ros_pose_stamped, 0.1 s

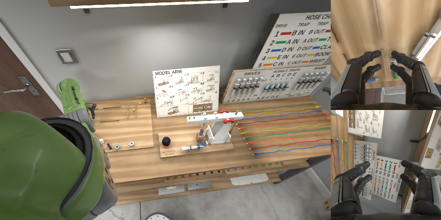R 700 -249 496, 67 66 -34, 15 33 93, 70, tips 18 -43 146, 18 43 146, -18 43 147, -18 -44 146. L 362 713 57, 0 0 -100, -89 -46 0, 22, tips 18 19 147, 18 -19 147, -18 -18 146, -18 19 147. Base. Head 29 49. Camera 103 38 775, 58 32 -75, 48 -88 0
right_pose: {position: {x: 0.7003, y: -0.2492, z: 0.4964}, orientation: {x: 0.265, y: 0.775, z: 0.515, w: 0.254}}
right_gripper: {position: 0.0698}
right_thumb: {thumb_x: 0.0184, thumb_y: -0.0431, thumb_z: 0.1463}
right_index: {index_x: 0.0184, index_y: 0.0427, index_z: 0.1464}
right_middle: {middle_x: -0.0184, middle_y: 0.0435, middle_z: 0.1465}
right_ring: {ring_x: -0.0184, ring_y: -0.0435, ring_z: 0.1465}
left_pose: {position: {x: 0.3618, y: 0.7127, z: 0.0566}, orientation: {x: 0.853, y: -0.522, z: 0.001, w: 0.001}}
left_gripper: {position: 0.0219}
left_thumb: {thumb_x: 0.0181, thumb_y: 0.0193, thumb_z: 0.1470}
left_index: {index_x: 0.0184, index_y: -0.0185, index_z: 0.1466}
left_middle: {middle_x: -0.0184, middle_y: -0.0184, middle_z: 0.1464}
left_ring: {ring_x: -0.0184, ring_y: 0.0190, ring_z: 0.1465}
base: {forward: 0.0000, left: 0.0000, turn_left: 0.000}
head: {pan: 0.501, tilt: 0.849}

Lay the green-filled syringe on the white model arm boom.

right_pose: {position: {x: 0.7004, y: -0.2461, z: 0.4970}, orientation: {x: 0.264, y: 0.775, z: 0.514, w: 0.255}}
right_gripper: {position: 0.0696}
right_thumb: {thumb_x: 0.0182, thumb_y: -0.0425, thumb_z: 0.1463}
right_index: {index_x: 0.0184, index_y: 0.0436, index_z: 0.1464}
right_ring: {ring_x: -0.0184, ring_y: -0.0432, ring_z: 0.1464}
left_pose: {position: {x: 0.3618, y: 0.7149, z: 0.0546}, orientation: {x: 0.853, y: -0.522, z: 0.002, w: 0.001}}
left_gripper: {position: 0.0220}
left_index: {index_x: 0.0184, index_y: -0.0188, index_z: 0.1466}
left_middle: {middle_x: -0.0184, middle_y: -0.0187, middle_z: 0.1465}
left_ring: {ring_x: -0.0184, ring_y: 0.0187, ring_z: 0.1467}
base: {forward: 0.0104, left: 0.0086, turn_left: 0.077}
head: {pan: 0.503, tilt: 0.848}
